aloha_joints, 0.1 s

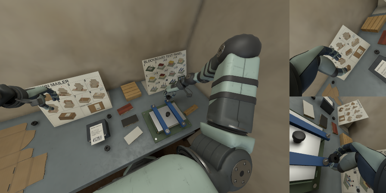R joints 133 32 -28 100 -42 -25 -80, 445 -355 136, -1 0 -100, 54 84 0, 25, tips 14 20 104, 21 59 105, 5 57 105, -8 36 47. L joints 161 47 37 118 51 -10 -34, 484 243 349, 1 0 -100, -99 17 -1, 36, tips 12 -15 104, 20 -63 105, 6 -63 105, -8 -34 55. Torso joints 820. Base. Head -23 53. Camera 123 -29 695, 56 -24 -80, -39 -92 0
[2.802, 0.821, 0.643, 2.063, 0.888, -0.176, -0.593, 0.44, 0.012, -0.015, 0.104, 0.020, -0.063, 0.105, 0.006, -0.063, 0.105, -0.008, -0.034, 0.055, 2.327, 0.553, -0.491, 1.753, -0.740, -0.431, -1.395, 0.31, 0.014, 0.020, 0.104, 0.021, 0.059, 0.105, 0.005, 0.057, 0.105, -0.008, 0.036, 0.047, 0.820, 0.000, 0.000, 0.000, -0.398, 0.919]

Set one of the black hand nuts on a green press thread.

[2.802, 0.820, 0.644, 2.063, 0.888, -0.176, -0.593, 0.44, 0.012, -0.015, 0.104, 0.020, -0.063, 0.105, 0.006, -0.064, 0.105, -0.008, -0.034, 0.055, 2.321, 0.555, -0.489, 1.749, -0.740, -0.429, -1.397, 0.12, 0.016, 0.038, 0.099, 0.019, 0.048, 0.102, 0.005, 0.049, 0.102, -0.008, 0.036, 0.047, 0.820, 0.000, 0.000, 0.000, -0.398, 0.919]
